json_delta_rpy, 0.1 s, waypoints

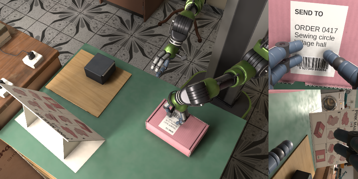R 469 -127 969, 93 6 -37, 37 3 93, 60, tips 0 -39 145, 12 38 147, -12 38 146. L 560 57 886, 10 5 -99, 10 -99 -4, 29, tips 0 23 145, 12 -23 147, -12 -23 147. Base. Camera 1075 354 1989, -38 -40 -83, -68 73 -4

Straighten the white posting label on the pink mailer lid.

{"right": {"position": {"x": 0.6, "y": -0.6, "z": -0.9}, "rotation": {"roll": 0.0, "pitch": 0.1, "yaw": 0.0}, "thumb": {"thumb_x": 0.0, "thumb_y": -0.3, "thumb_z": 0.0}, "index": {"index_x": 0.0, "index_y": 0.2, "index_z": 0.0}, "middle": {"middle_x": 0.0, "middle_y": 0.2, "middle_z": 0.0}}, "left": {"position": {"x": -14.1, "y": 0.5, "z": 10.0}, "rotation": {"roll": 0.4, "pitch": 0.3, "yaw": 0.1}, "grip": 0.24, "thumb": {"thumb_x": 0.0, "thumb_y": 1.9, "thumb_z": 0.9}, "index": {"index_x": 0.0, "index_y": 0.0, "index_z": 0.1}, "middle": {"middle_x": 0.0, "middle_y": -0.5, "middle_z": -0.2}}, "base": {"forward": 0.1, "left": 0.0, "turn_left": 0.0}}
